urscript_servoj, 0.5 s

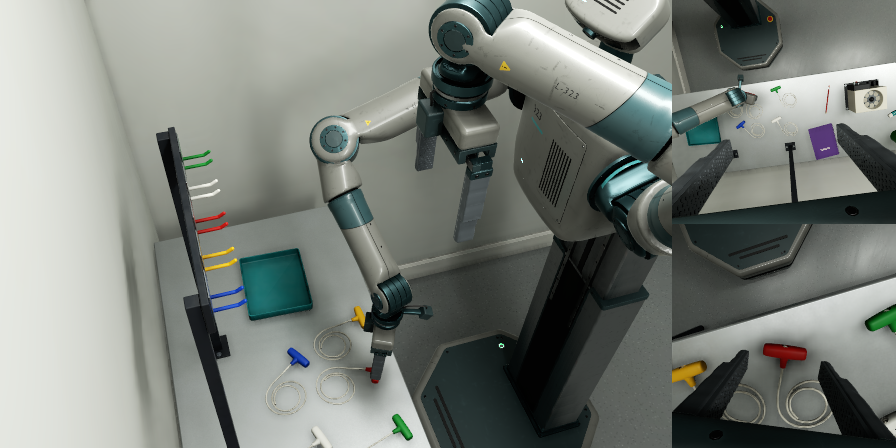R joints 76 2 -128 96 -115 58 -48, 459 34 71, 6 -3 -100, 42 91 0, 86. L joints 157 36 -121 93 141 -102 49, 466 239 817, 0 0 -100, 0 100 0, 128. Torso joints 889. Camera 775 804 1453, -18 -65 -74, -96 28 -1
servoj([1.3292, 0.0345, -2.2264, 1.6738, -2.0086, 1.0064, -0.8332]) # right
rq_move(83) # right
servoj([2.7321, 0.6215, -2.1066, 1.6300, 2.4601, -1.7817, 0.8489]) # left
rq_move(0) # left
set_torso([0.889])

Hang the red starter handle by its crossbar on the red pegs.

servoj([1.2068, 0.0371, -2.2037, 1.5431, -2.0665, 0.9994, -0.9256]) # right
servoj([2.7317, 0.6233, -2.1071, 1.6335, 2.4592, -1.7795, 0.8498]) # left
set_torso([0.890])
